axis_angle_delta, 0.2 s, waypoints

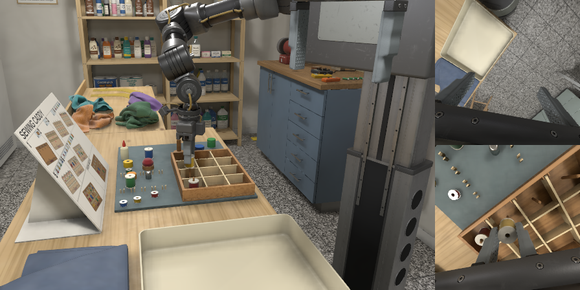R 370 -352 94, 1 -1 -100, -74 -67 0, 29. L 538 245 446, 0 0 -100, 0 100 0, 110. Base. Camera 928 524 505, -57 -75 -34, -80 60 1

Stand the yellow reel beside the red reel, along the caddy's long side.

right position: 0.0 0.0 -0.9; gripper: 0.0
left position: 0.0 0.0 0.0
